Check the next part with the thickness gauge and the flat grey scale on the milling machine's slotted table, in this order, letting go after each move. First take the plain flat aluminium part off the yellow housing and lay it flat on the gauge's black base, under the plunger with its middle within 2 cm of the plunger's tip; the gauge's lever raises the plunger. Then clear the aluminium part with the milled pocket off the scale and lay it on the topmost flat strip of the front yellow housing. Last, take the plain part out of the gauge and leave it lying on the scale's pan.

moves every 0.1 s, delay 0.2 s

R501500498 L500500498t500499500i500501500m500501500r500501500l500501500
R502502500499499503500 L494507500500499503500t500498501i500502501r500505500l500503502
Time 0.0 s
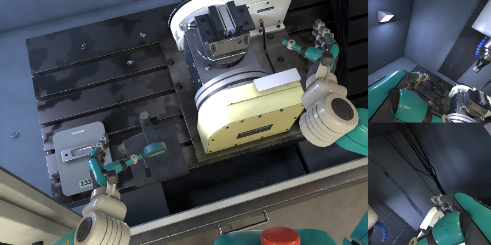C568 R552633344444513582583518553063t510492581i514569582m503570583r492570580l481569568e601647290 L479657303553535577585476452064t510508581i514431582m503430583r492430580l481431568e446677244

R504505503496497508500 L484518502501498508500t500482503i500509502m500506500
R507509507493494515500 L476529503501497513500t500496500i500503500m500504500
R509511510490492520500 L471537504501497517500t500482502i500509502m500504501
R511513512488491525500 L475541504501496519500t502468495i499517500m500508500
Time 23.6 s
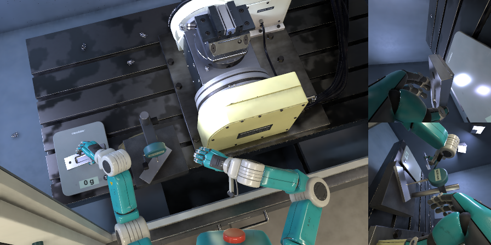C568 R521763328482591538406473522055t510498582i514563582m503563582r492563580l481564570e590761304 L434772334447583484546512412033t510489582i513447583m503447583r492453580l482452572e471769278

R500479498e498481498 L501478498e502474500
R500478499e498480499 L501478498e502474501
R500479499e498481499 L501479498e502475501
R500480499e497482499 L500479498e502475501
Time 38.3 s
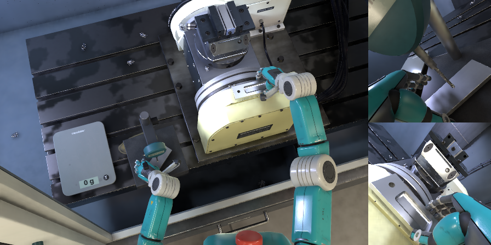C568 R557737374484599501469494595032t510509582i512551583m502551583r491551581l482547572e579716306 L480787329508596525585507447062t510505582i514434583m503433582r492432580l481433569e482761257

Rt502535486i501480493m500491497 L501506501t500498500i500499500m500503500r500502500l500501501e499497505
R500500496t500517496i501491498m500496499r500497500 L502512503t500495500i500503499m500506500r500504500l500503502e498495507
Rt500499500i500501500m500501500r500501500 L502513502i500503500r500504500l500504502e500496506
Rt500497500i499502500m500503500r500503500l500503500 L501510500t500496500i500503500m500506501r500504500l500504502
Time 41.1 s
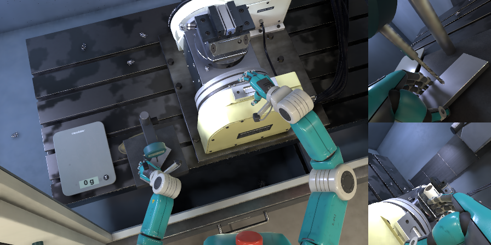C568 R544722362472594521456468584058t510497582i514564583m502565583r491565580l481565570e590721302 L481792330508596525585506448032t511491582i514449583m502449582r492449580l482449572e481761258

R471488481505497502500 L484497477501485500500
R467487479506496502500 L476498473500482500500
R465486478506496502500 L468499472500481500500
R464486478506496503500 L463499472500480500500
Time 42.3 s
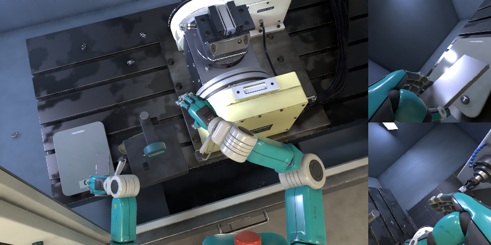C568 R503706338458583537449444566058t510497582i514564583m502565583r491565580l481565570e571718307 L442775321494596527600506501032t511491582i514449583m503449582r492449580l483449572e469754259

R471488481506496502500 L482460533502503500500
R477490485505497502500 L485465529501503500500
R484493488503498502500 L489472522
R492496493 L495483511501501501500
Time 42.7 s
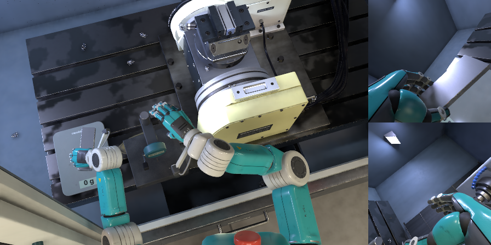C568 R490701331453578542448437558058t510497582i514564583m502565583r491565580l481565570e561714306 L434760336495596528600506497032t511491582i515449583m503449582r492449580l483449572e469737273

hold
R502499498
hold
hold
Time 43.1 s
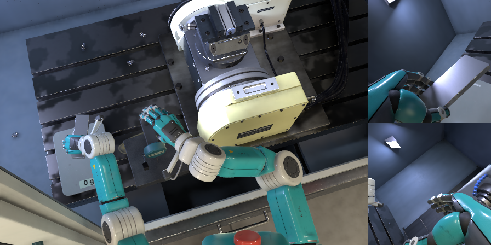C568 R488700329452577542448436557058t510497582i514564583m502565583r491565580l481565570e559714306 L432756339495596529600507496032t511491582i515449583m503449582r492449580l483449572e471729277

hold
hold
R503500499
R504500499
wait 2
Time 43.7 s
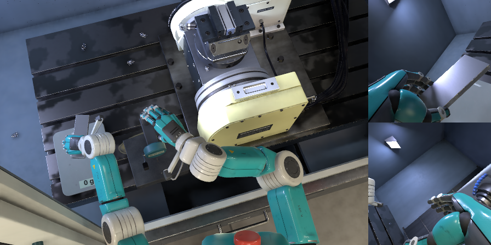C568 R488700329452577542448436557058t510497582i514564583m502565583r491565580l481565570e560714306 L432756339495596529600507496032t511491582i515449583m503449582r492449580l483449572e471729277

hold
R501501499 L502500496
R501506499e496512500 L502505496e501505502
R501513499e493523500 L503513496e501514502
R501520499e493530500 L502519497e502520503
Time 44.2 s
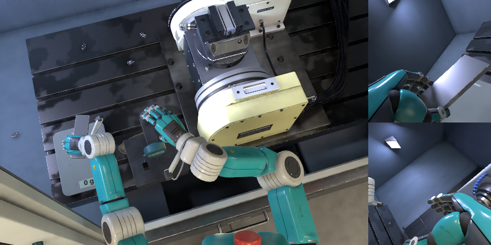C568 R488701330452577542448436557058t510497582i514564583m502565583r491565580l481565570e559716306 L432757339495595529600507496032t511491582i515449583m503449582r492449580l483449572e471730277

R502525499e494533501 L502524497e502523503
R502525499e495532501 L503524497e502524503
R502521499e495528501 L503520496e501523502
R501518499e496524501 L502517496e501520503
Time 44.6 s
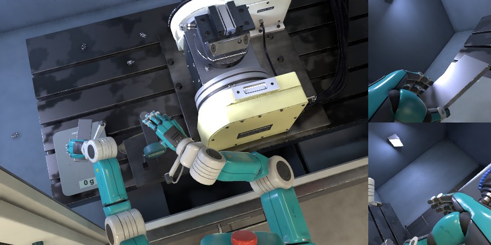C568 R488711330452577542448437557058t510497582i514564583m502565583r491565580l481565570e557729306 L432767340495596529600507496032t511491582i515449583m503449582r492449580l483449572e471741277

R501517498e496522501 L502516496e501519503
R502519498e496523501 L502518497e501519503
R502519499e496523501 L502518497e500519503
R501517499e496522501 L502516498e500519503
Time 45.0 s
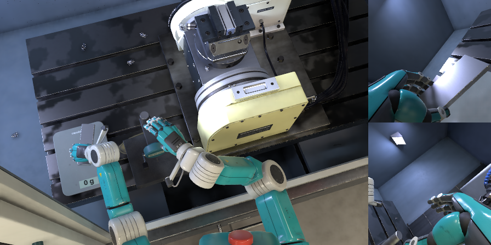C568 R488719330452577542448437557058t510497582i514564583m502565583r491565580l481565570e555739307 L432775339495596529600507496032t511491582i515449583m503449582r492449580l483449572e471751277

R501519499e496524501 L502518497l499501500e501521503
R502519499e496524501 L502517497e501521503
R502518498e496524501 L502518497e501521503
R502519498e495524501 L502518497e501521503
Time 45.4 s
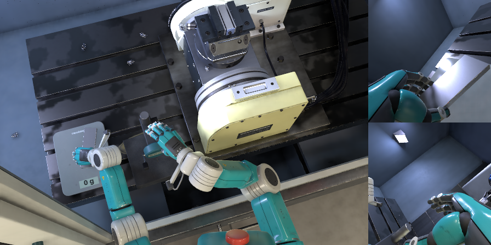C568 R488728330452577542448437557058t510497582i514564583m502565583r491565580l481565570e554748307 L432783339495596529600507496032t511491582i515449583m503449582r492449580l482449572e471761278

R501519499e495524501 L502518497e501521503
R501517499e494523501 L502515498e501520504
R502512498e493520501 L502511498e501519505
R502506498e493514500 L502505497e502511504
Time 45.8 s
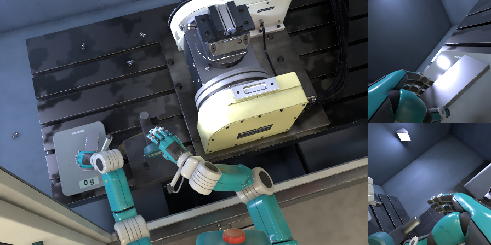C568 R488736330452577542448437557058t510497582i514564583m502565583r491565580l481565570e552758307 L432791339495596529600507496032t511491582i515449583m503449582r492449580l482449572e471771278

Re496506499 L502500497e502502503
R502499498501500500500
hold
Lt502465485l501502500
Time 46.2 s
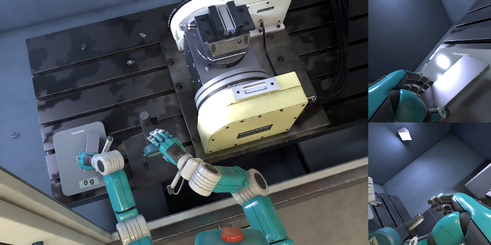C568 R488737329452577542448436557058t510497582i514564583m502565583r491565580l481565570e550761307 L432793339495595529600507496032t511491582i515449583m503449582r492449580l482449572e471775279

hold
R496503499 L499500499501502500500
R489506499e499498500 L494503501501505500500
R482509499e498495500 L491506501501506500500
R478511499499500500500e493495498 L492507500501506500500
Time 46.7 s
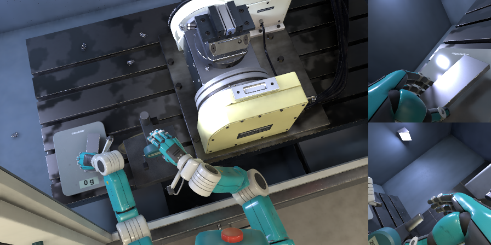C568 R487738329452577542448436556058t510497582i514564583m502565583r491565580l481565570e549761307 L432793339495595530600507494032t511491582i515449583m503449582r492449580l483449572e471775279

R478512499e491496497 L495507499501504500500
R480512499e492497497 L498506499
R485511499e493500497 L501503498
R491511499e496502498
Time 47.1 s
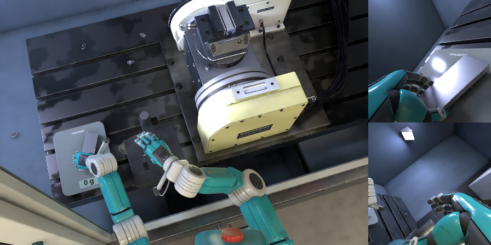C568 R477743330452577542448437557058t510497582i514564583m502565583r491565580l481565570e546759306 L428797341498595531599507487032t511491582i515449583m503449582r492449580l483449572e469774278

R496508499e499503499 L502499497
Re500501500
hold
hold
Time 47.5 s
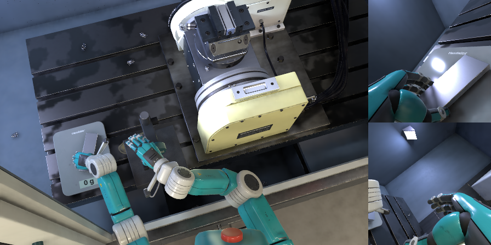C568 R473747330452577542448437557058t510497582i514564583m502565583r491565580l481565570e545760306 L428798341498595531599507487032t511491582i515449583m503449582r492449580l483449572e469774278

hold
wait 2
L504498497
L505498497
hold
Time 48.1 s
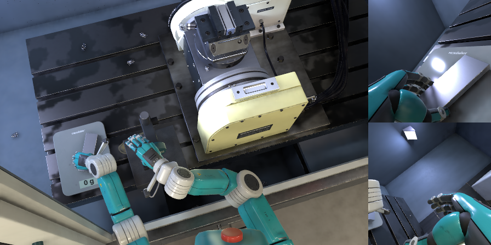C568 R473747330452577542448437557058t510497582i514564583m502565583r491565580l481565570e545759306 L428798341498595531599507487032t511491582i515449583m503449582r492449580l483449572e469774278

hold
R503504495 L502499497t502467488i499519495m500510497l500501500
R504508491 L502500497t500484497i499509499m500505499r500502500
R505511490 Lt500501500i500499500m500499500r500499500l500499500
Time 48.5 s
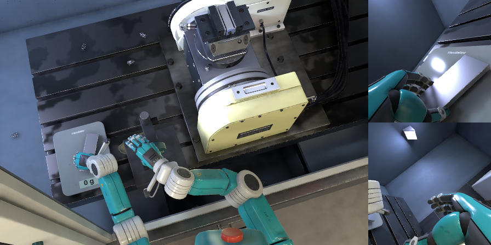C568 R473747329452577542448437557058t510497582i514564583m502565583r491565580l481565570e546760306 L429798341498595531599507487032t511491582i514449583m503449582r492449580l483449572e470775278

R505512490 Lt500503500i500497500m500497500r500497500l500498500
R504513491 Lt500504500i501495500m500495500r500495500l501497500
R503513493 L502498498t500512499i500487500m500487500r500486500l500488498
R503511495500500501500 L502492497t499512499m500489500r500486499l499488497
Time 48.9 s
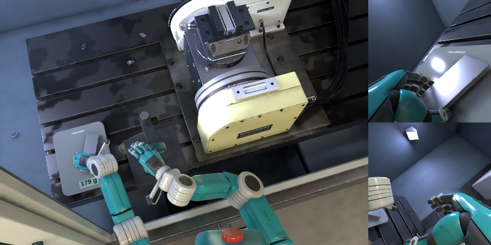C568 R475752326452577542448437557057t510498582i514564583m502565583r491565580l481565570e547763306 L429798340498595531599507487038t511494582i514447583m503447582r492448580l483448572e470775278

R502508496t500499500 L502486496t499507499i499493499r500490499
R502504497 L504481495502501501500t499501500r500497500
R501501499t501496500 L506478493504502502500l500498500
R502491499 L509477491508504503500l500499500
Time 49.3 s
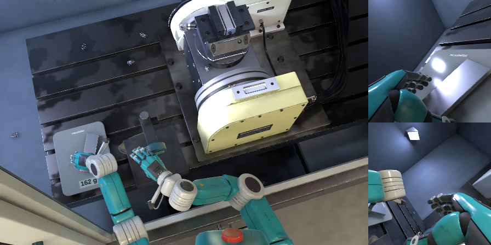C568 R475756324451577542448436557053t509501583i514564583m502565583r491565580l481565570e548767305 L429793340497595532599507486059t510505581i514436583m503436583r492434580l482436569e469775278

R506481497t501493499 L512476488512506504500r500501500
R513474493t500498499 L513476485514506505500t500499500
R521474491t500501500 L514477485513506505500
R529478490e516489507 L513479487511505504500
